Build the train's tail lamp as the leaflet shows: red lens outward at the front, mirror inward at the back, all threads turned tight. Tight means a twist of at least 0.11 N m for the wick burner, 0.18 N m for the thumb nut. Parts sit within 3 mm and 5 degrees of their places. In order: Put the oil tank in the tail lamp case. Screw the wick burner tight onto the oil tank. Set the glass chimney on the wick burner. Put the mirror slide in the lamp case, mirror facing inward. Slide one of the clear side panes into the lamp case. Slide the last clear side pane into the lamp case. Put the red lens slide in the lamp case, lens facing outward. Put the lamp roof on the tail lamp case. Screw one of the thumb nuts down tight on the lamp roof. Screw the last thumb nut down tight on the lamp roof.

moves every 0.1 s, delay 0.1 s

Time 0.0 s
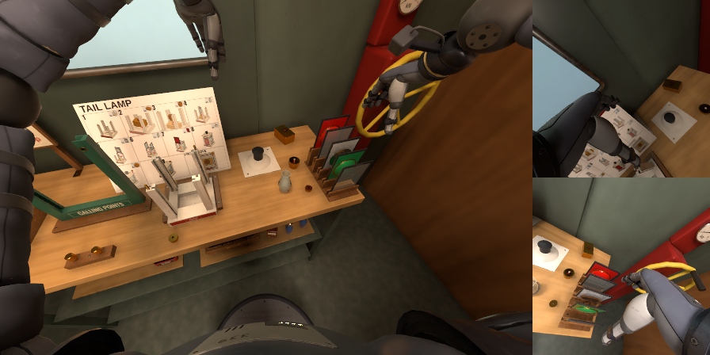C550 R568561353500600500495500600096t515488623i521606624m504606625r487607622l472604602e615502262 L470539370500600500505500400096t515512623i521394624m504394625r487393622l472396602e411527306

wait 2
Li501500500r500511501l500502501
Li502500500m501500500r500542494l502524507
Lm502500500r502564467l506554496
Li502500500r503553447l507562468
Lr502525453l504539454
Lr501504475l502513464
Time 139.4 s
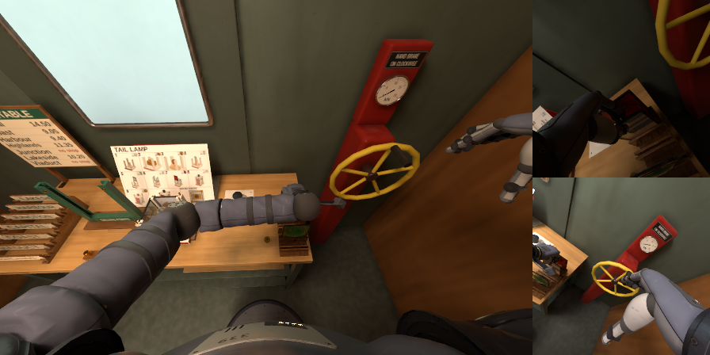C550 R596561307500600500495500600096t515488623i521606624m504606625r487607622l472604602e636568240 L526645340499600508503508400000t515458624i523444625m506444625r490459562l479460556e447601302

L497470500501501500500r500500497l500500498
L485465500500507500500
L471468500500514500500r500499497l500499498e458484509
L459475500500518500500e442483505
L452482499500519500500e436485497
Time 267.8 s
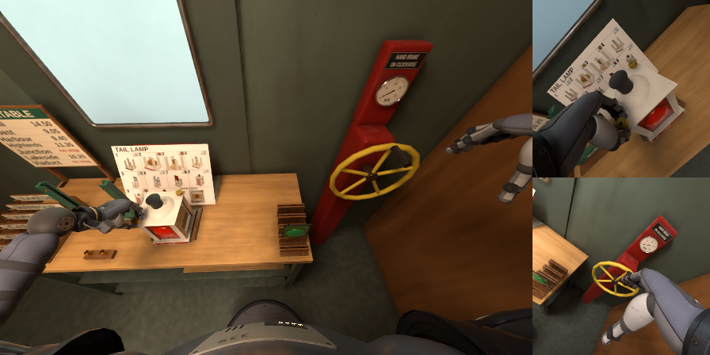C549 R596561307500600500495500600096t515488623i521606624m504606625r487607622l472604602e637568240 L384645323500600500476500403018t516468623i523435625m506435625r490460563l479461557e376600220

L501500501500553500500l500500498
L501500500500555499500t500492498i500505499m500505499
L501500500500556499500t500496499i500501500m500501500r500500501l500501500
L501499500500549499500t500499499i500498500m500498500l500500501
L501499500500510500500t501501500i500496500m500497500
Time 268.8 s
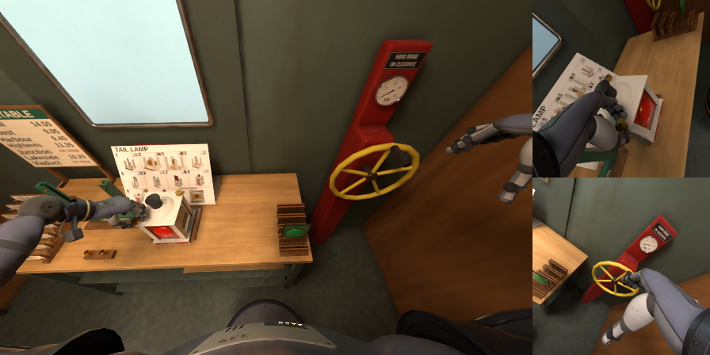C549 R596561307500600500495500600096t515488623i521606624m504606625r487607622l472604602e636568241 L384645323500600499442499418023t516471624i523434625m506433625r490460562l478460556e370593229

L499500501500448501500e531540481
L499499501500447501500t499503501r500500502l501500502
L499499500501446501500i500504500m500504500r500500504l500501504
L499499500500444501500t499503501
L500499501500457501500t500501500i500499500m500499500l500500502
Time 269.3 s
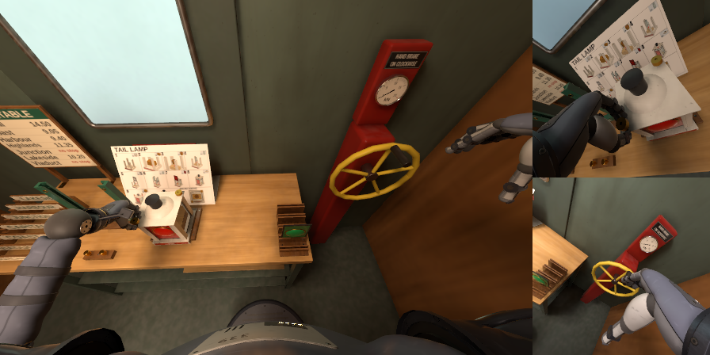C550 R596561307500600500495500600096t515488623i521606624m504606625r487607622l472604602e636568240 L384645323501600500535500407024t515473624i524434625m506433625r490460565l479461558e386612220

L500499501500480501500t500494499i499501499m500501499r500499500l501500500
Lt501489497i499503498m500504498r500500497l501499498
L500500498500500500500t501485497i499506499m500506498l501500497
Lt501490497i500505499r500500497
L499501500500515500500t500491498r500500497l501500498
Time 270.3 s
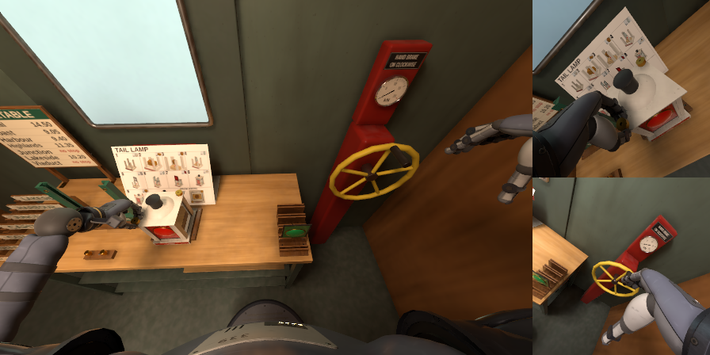C549 R596561307500600500495500600096t515488623i521606624m504606625r487607622l472604602e636568240 L384645323499600499490499401018t517469624i523436625m506436624r490460560l479461554e380605221

L500501501500552499500t498489497r500499498l500499498e483481526
L500501501500554500500
L500501501500556499500t499493498i500503499m500503499
L500501501500557499500t500498500i500501500m500501500r500501501l500501501
L501501501500540499500t501501500i500498500m500499500l500501501
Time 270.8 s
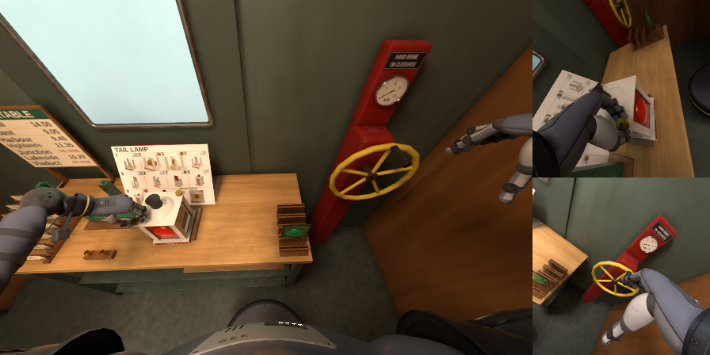C550 R596561307500600500495500600096t515488623i521606624m504606625r487607622l472604602e636568240 L383645323499600500411499454019t516470624i524436625m506436624r490459557l479460552e371595235

L501501501500497499500t500501500m500498500
L501500500500461500500e498500464
L500499498500446500500m500499500
L501499498501445500500e504504456
L501499500501447500500e516520464
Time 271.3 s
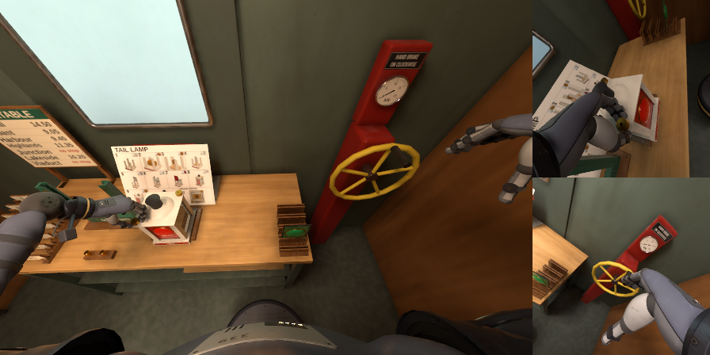C549 R596561307500600500495500600096t515488623i521606624m504606625r487607622l472604602e636568240 L383646323500600499433499426023t516472624i523434624m506434624r490461559l478461553e371595232

L500500502501448500500i500501500e523529474
L500500502500448500500m500501500
L500499501500448500500t499501500i500500501m500501501r500499508l501500507e529534496
L500499500500447500500i500502501m500503501
L500500500500450500500i500503501
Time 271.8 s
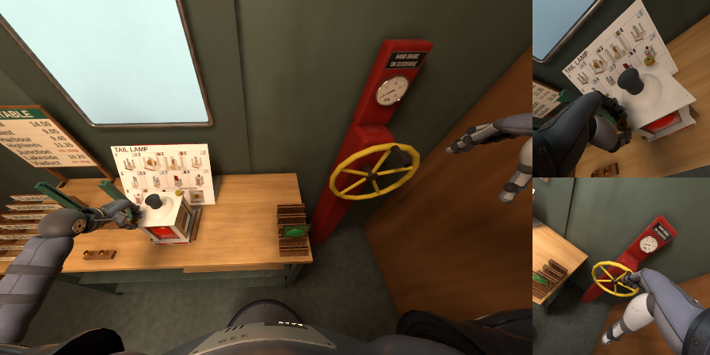C550 R596561307500600500495500600096t515488623i521606624m504606625r487607622l472604602e636568240 L383645323500600500523500403023t516473624i524434625m506434625r491461562l479461556e382608220

L501500501500485501500t500498500i500501500m501500500r499500501
L501501501499528501500t500492499i500503499m500501499r499500498l500500499
L500501499499551500500t501487497i499504498m500504498r500500497l500500497
L498500499500554500500t501487496i499504498m500506497r500500497e464457497
L498500500500553500500t500487496i499506498m500508497r500500497l501500497e471464509
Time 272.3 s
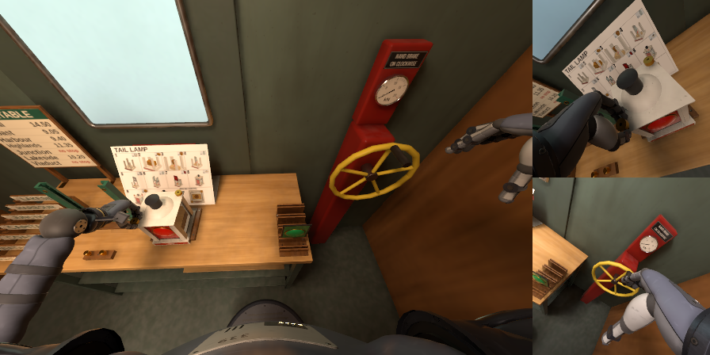C550 R596561307500600500495500600096t515488623i521606624m504606625r487607622l472604602e636568240 L384645323500600500503500400019t516470624i524436625m506435625r490460564l479461558e381607220

L499500501500552499500t499489497i499508498r500500497
L500500502500553499500t497489497r500500497l501499498e485483530
L500500501500555500500t498489497i499506498m500506498l500500498
L500500501500557499500t499494498i500502499m500502499r500500499l500500499
L500500501500557499500t501499500i500499500m500499500r500500501l500501501
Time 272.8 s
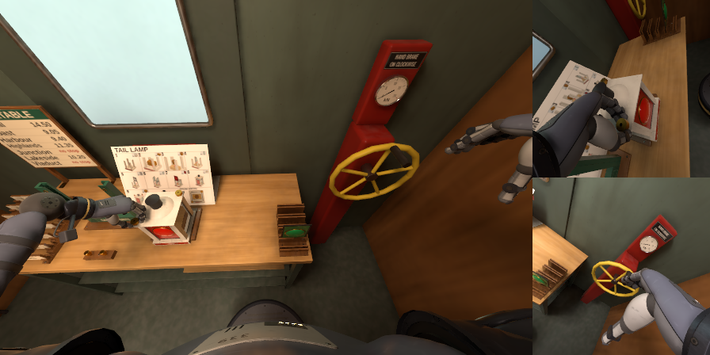C550 R596561307500600500495500600096t515488623i521606624m504606625r487607622l472604602e636568240 L383646323499600500419499441018t517470624i523437625m506437625r490460560l479460554e371595231

L500499501500529499500t500501500i500497500m500498500
L500499501500484499500t500501500m500498500
L501500499500454500500m500498500r500500501e497499458
L501499497500445500500
L501499498500445500500e511515459
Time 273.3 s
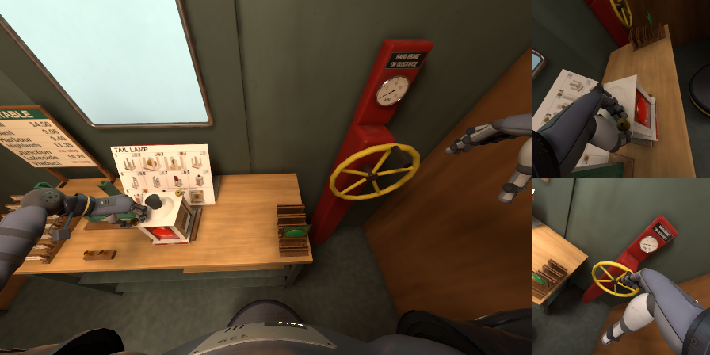C550 R596561307500600500495500600096t515488623i521606624m504606625r487607622l472604602e636568240 L383646323499600500423499436023t517473624i523435624m506434625r490460562l479461556e371594235

L500499501501446500500e528537469
L500501502500446500500e534542479
L500500501500446500500
L500500500500446500500t498501501i500502501m500504501r500499504l500500504e535537502
L500500500500445500500
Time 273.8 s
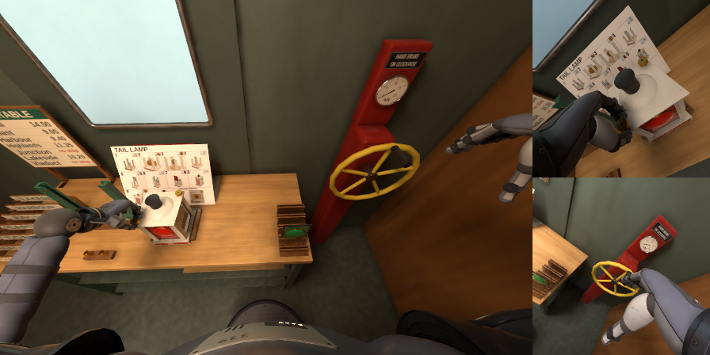C550 R596561307500600500495500600096t515488623i521606624m504606625r487607622l472604602e636568240 L383645323500600500512500401023t517472624i523434625m506434625r490460562l479461556e382608220

L501500501500464500500t498501500i500503500
L501501502500507501500t499496499i500501499m500500499
L501502501499542501500t500491498i500503499m500503498r500500499l500499499
L499501499499554500500t501486497i499504499m500505498r500500497l501500497e460459491
L499500499500555499500t500486496i499505499m500506498
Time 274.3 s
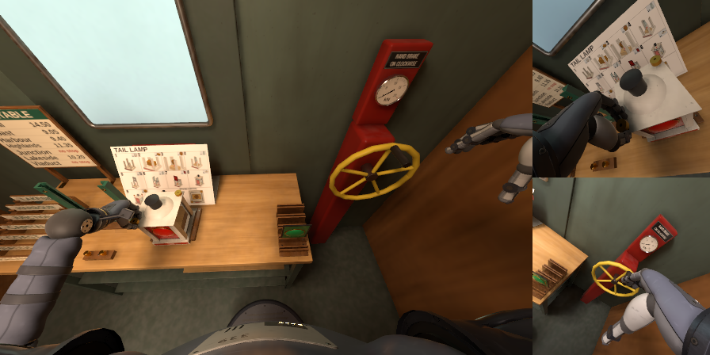C550 R596561307500600500495500600096t515488623i521606624m504606625r487607622l472604602e636568240 L383645323499600500514500401020t516471624i524436625m506436625r490459565l479461559e386613221

L499500500500554499500t499487496i499506498m500508497r500500497l501500497e471467514
L500500501500554500500i499507498r500500497l501500497
L500500501500556500500e487486536
L500500501500557499500t499492498i499504499m500505498l500500499
L500500501500557499500t500497499i500501500m500501500r500500501l500500501
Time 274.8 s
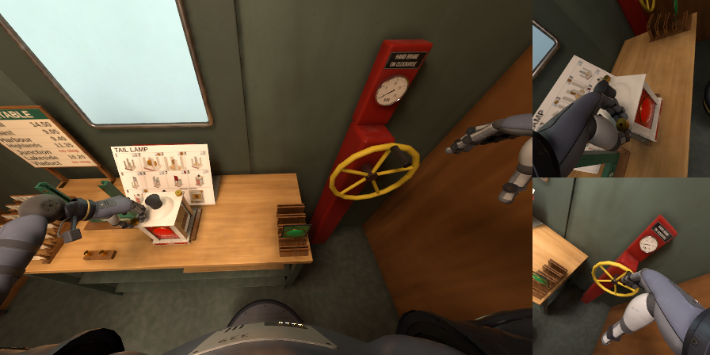C550 R596561307500600500495500600096t515488623i521606624m504606625r487607622l472604602e636568240 L383646323499600500424499435018t517470624i523437625m506437625r491460561l480461555e373597230

L500499501500544499500t500500499i500498500m500498500r500500502
L500499501500502499500t500501500i500497500m500497500
L500500500500464500500t499501500i500497500m500497500l500500501
L500500498500447500500e500502453
L500499498501445500500
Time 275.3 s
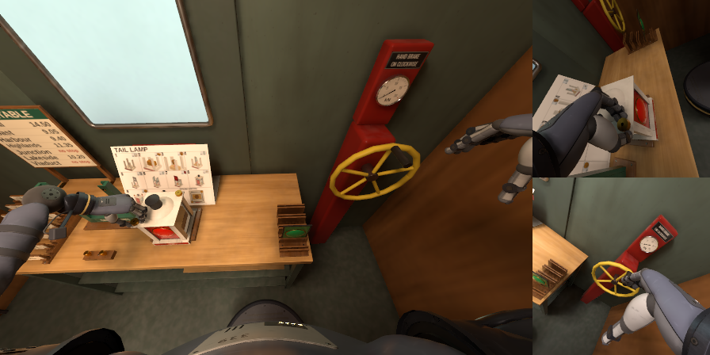C550 R596561307500600500495500600096t515488623i521606624m504606625r487607622l472604602e636568239 L383645323499600499418499443024t517473624i523434625m506434625r491460562l479461556e371596237

L501500500501447499500e517521464
L501500501500448499500m500499500e525531474
L500501501500447500500t499501500r500500502l500500501
L500500501500447501500t498497500i500502500m500503500r499500504l500500503e532534496
L501500500500446500500t498496500i500504500m500505500
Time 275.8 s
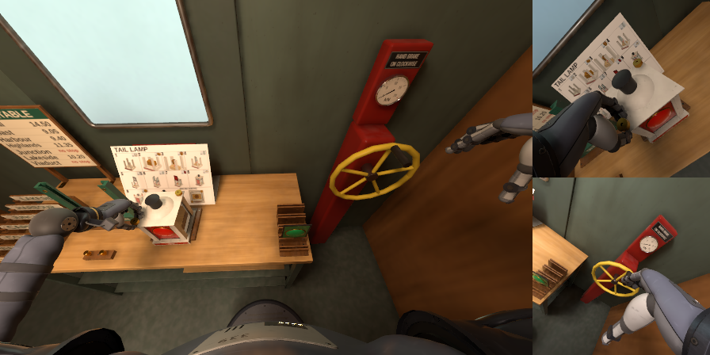C550 R596561307500600500495500600096t515488623i521606624m504606625r487607622l472604602e636568240 L383645323500600500502500400025t517473624i524433625m506432625r491460563l479461557e380606220

L501500500500449500500t499501500
L501500501500485500500t501500500i500501500m500501500
L501501502499528500500t501495499i499501499m500501499r500500499
L500502500499550500500t501489497i499503499m500504498r500500497l500500497
L499501499500554500500t500485496i499505499m500506498l501500497e462460497
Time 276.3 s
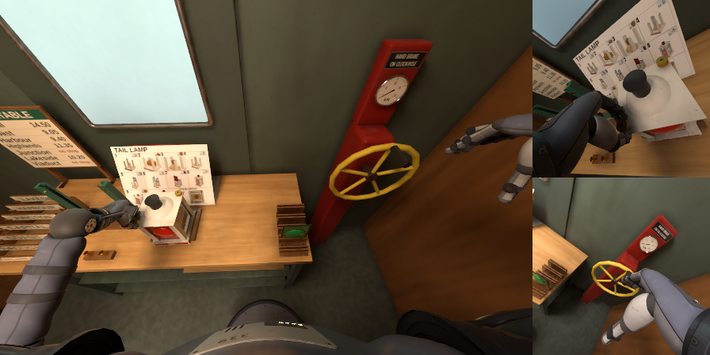C550 R596561307500600500495500600096t515488623i521606624m504606625r487607622l472604602e636568239 L383645323500600500523500403021t516472624i523436625m506436625r490460566l479461559e387614221

L498500500500553500500m500506498r500500497
L499500501500552500500t498488497m500507498r500500497l501499498e477473519
L499500502500553500500i500506498m499508497l501500498
L499500501500555499500t497489497i500505498m499507497l500500498
L499500501500556499500t499494499i500502500m500503499l500500499e496496548
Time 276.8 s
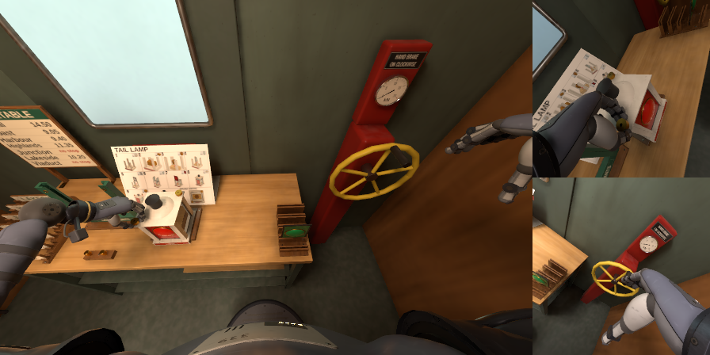C550 R596561307500600500495500600096t515488623i521606624m504606625r487607622l472604602e636568240 L383645323499600500432499426018t517470624i524437625m506436625r490460561l479460555e372597227

L499500501500557499500t500499500i499499501m501499501r500500501l500500501
L500500502500529499500t500501499i499497500m501498500
L500500502499484500500t499502500i499497500m500497500
L501500499499454500500
L500500498500445500500t499500500e500500452
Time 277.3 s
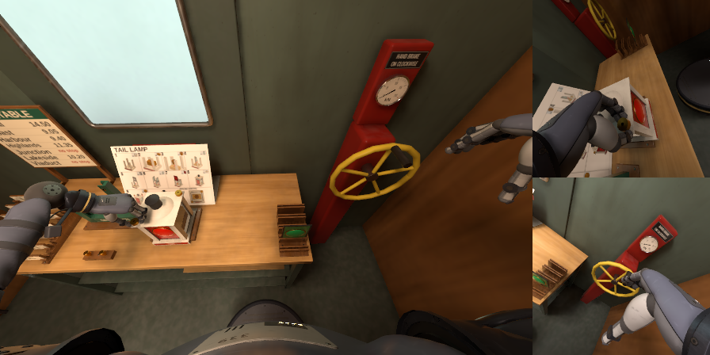C550 R596561307500600500495500600096t515488623i521606624m504606625r487607622l472604602e636568239 L383645323499600499412499453024t518473624i523434625m506434625r490460562l479460556e372595239

L501500499501446500500m500499500e509511458
L501500500501447500500e520524468
L500500501500448500500i501500500r500500501l500500501e525530477
L500500501500447500500t499501500i501499500r500500502l500500502
L501501501500446500500t498496500i501504500m500505500r500500504l500500504
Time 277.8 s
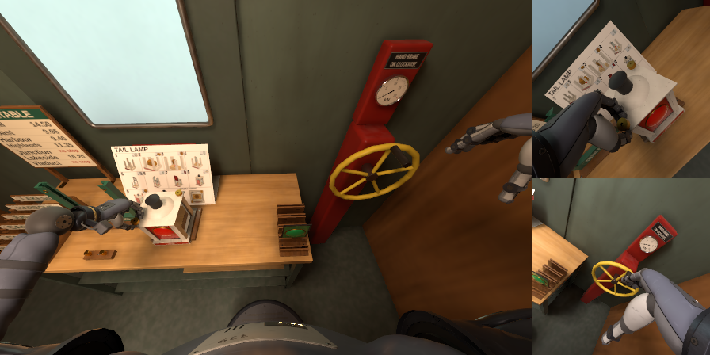C550 R596561307500600500495500600096t515488623i521606624m504606625r487607622l472604602e636568240 L383645323500600500490500400025t517473624i523433625m506432625r490460563l479461556e378603221

L501501500500445500500e539541514
L501500501500452500500i500505500m500505500
L501500501500473500500t500497499i499501499m500500499
Lt502491497i499503498m500502498r500500497l500500498
Lt503486495i499504498m500504497l501500497
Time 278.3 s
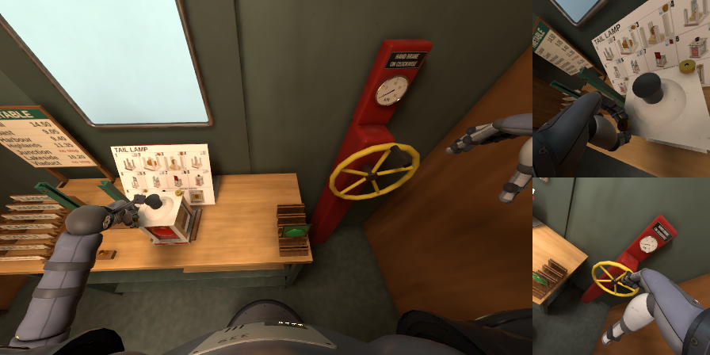C550 R596561307500600500495500600096t515488623i521606624m504606625r487607622l472604602e636568240 L383645323500600501560501420021t514472624i524436625m506436625r490460566l478461560e393619225

L500500500499500500500t502490497i500503499m500503499
Lr500500497l501499497
Lt501493498r500500497
Ll500500498
L500500501500502500500t502490498i499504499r500500497l500500498
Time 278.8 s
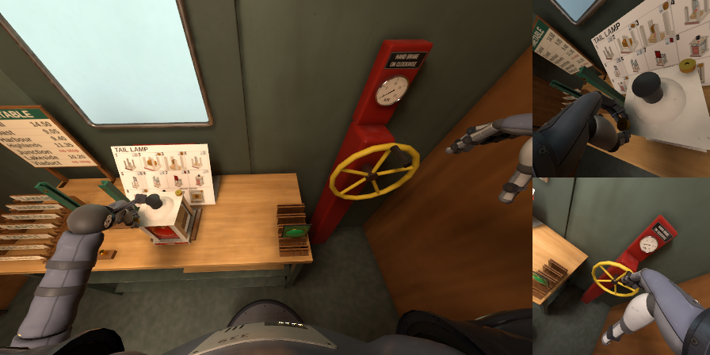C550 R596561307500600500495500600096t515488623i521606624m504606625r487607622l472604602e636568240 L384645323500600500560500420019t515470624i524436625m506436625r490460561l479460555e394620226

L500501501500519500500m500504499l500500498
L500502501500541500500t503487497i499505499r500499497l500499498
L500501500500552500500l500499498
L500501500500554499500t502486496i499506499m500505498r500499498l500499498e462458495
L500502501500553499500r500499498
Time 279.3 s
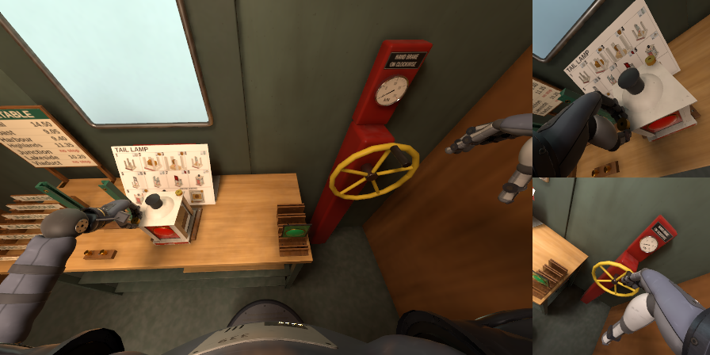C549 R596561307500600500495500600096t515488623i521606624m504606625r487607622l472604602e636568240 L383645323499600500505500400018t517470624i524436625m506437625r490459558l478459552e383609221

L501501501500551499500l500499499e477472518
L501501501500552500500
L501502501500555500500t500487496r499498499e492492538
L501501500500556499500t500493498i500503499m500502499r500499500
L502501500499557499500t499500500i501500500m500499500r500501500
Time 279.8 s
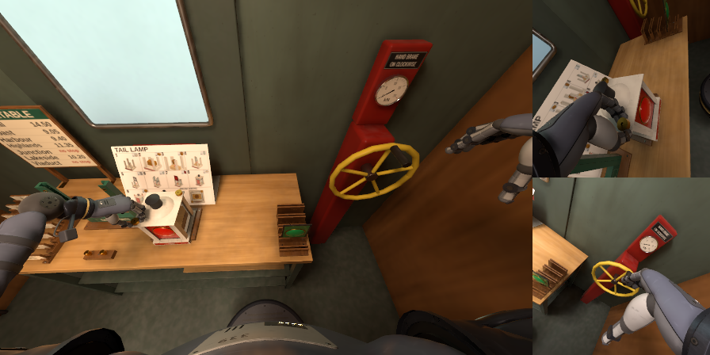C549 R596561307500600500495500600096t515488623i521606624m504606625r487607622l472604602e636568240 L383645323499600500420500440018t517470624i524436625m506437624r490458556l478458551e371595232

L501501500499532500500t500501500i500498500m500498500r500501500
L501501500500487500500t500502500i500497500m500497500r500501500
L501501498500455500500
L501501497500445500500e500501452
L501500500501444500500e512516457
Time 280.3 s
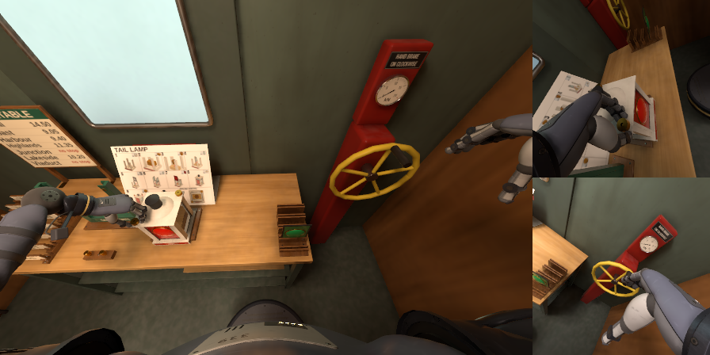C550 R596561307500600500495500600096t515488623i521606624m504606625r487607622l472604602e636568240 L383645323500600499421499438024t517473624i524434625m506434624r490459556l478458551e370594236

L501501502501445500500i499498501e528536466
L500501502500446500500e534541477
L499500500500446501500
L499501500500445501500t498500500i500504500m500503501r500501510l501503508e536537500
L499501500500444501500
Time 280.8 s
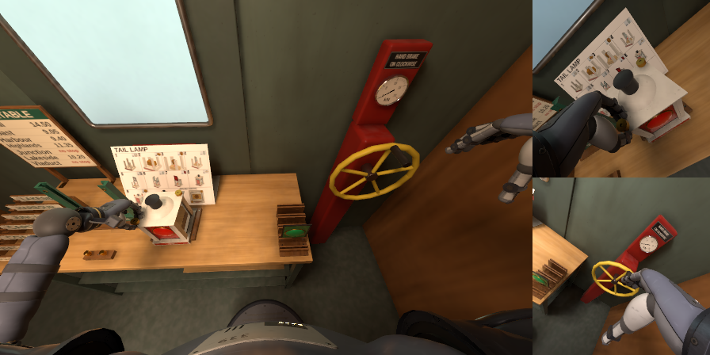C550 R596561307500600500495500600096t515488623i521606624m504606625r487607622l472604602e636568240 L383645323500600499510499400024t517473624i523434625m506434624r490459556l478458551e382609221

L499500501500460501500t498501500m500503501
L499501501500503501500t500498500i500500499m500500499
L500501500500540501500t500492499i500502499m500502499r500499499l500500499
L499501498500554500500t501486497i499503499m500503498r500500497l500500497e460460488
L498500498500556500500t501486496i499505499m500505498l501500497
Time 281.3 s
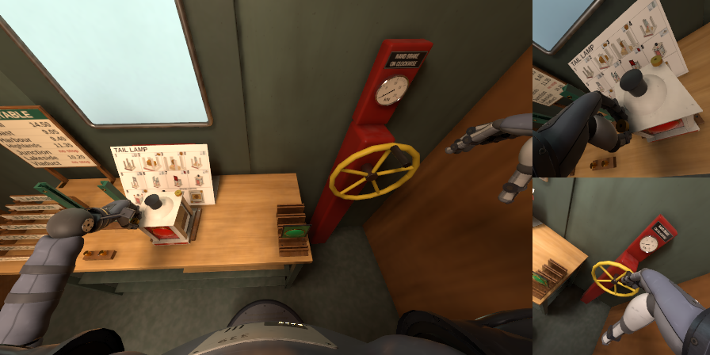C550 R596561307500600500495500600096t515488623i521606624m504606625r487607622l472604602e636568240 L384646323500600500515500401020t516472624i523438624m506436625r490460565l479461559e387614221

L498500500500555500500t499487497i499507499m500507498r500500497e469466513
L499501501500555500500t498489497i499508498r500500497l501499498
L499501501500556499500t497489497l500500498e486485536
L499501501500557499500t498492498i500503499m500503499
L499501501500557500500t500498500i500500499m500500499r500500501l500501501
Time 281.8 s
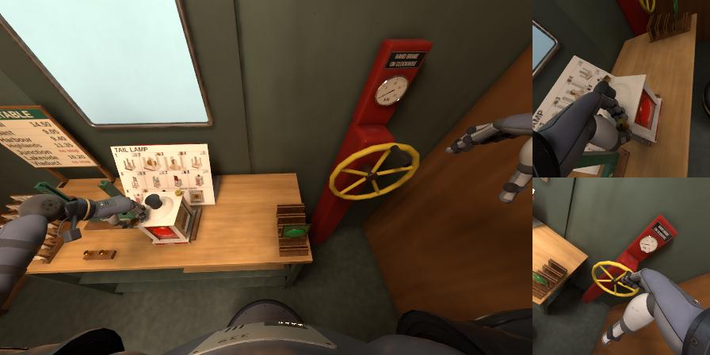C550 R596561307500600500495500600096t515488623i521606624m504606625r487607622l472604602e636568240 L383645323500600499424499435018t518471624i523439625m507437625r490460561l479460555e373598230

L499500501501544500500t500501500i500498500m500498500
L499501501500502499500t500502500i500497500m500497500
L500501501500463499500m500497500r500500501
L500500499500447500500m500498500e501503453
L500500498501444500500t499500499i500498500e506507455
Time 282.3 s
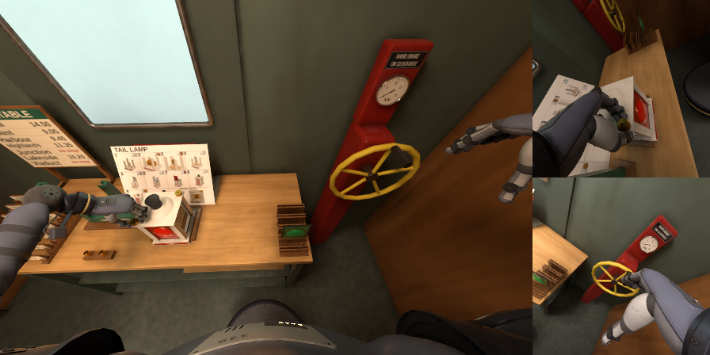C550 R596561307500600500495500600096t515488623i521606624m504606625r487607622l472604602e636568240 L383645323500600499418499443024t518474625i524436625m507434624r491460562l479461556e372596237

L500500500501445500500e518522462
L500500501501446500500i499499501e526530473
L500500502500446500500e530533485
L500500501500446501500t497498501i500501501m500503501r499500503l500500504
L500501500500445501500t497497501i501503501
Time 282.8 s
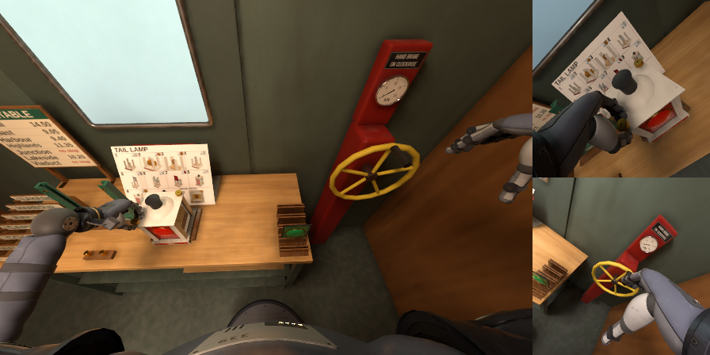C550 R596561307500600500495500600096t515488623i521606624m504606625r487607622l472604602e636568240 L383645323500600500504500400024t518474624i523435625m507433625r491460563l479461556e381608220

L500501500500452500500i501503500m500504500
L500501501500490500500t500499500i500501500m500501500
L500501501499531501500t502493498i499503498m499503498l500500499
L499501499499551501500t502487496i499504498m499505498r500500497l501500497e462462487
L499501499500555500500t501484495i499505498m499506497
